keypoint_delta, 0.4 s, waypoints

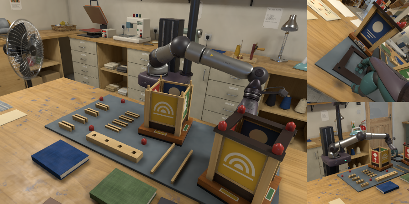R 388 455 684, 0 100 0, -50 0 -87, 39, tips 15 20 124, 23 74 125, 6 74 126, -10 40 66, -22 39 59. Base. Camera 493, 2 44 90, 100 -5 0

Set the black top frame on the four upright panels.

R501514499503499504498499497t500500500i500501500m500500500r500500500l500500500 B500500500
